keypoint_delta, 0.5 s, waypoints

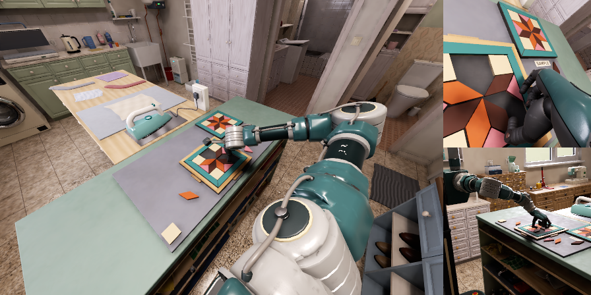R 29 531 493, 2 100 -1, -5 1 100, 28, tips 16 17 107, 16 77 108, 6 43 68, -10 41 59, -22 40 54. Base. Head -48 44. Camera 573, 0 70 72, 100 0 0

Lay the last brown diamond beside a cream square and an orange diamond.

R595499684470500501525500498t501499500i500501500m500500506r500499507l501499505 B500500500
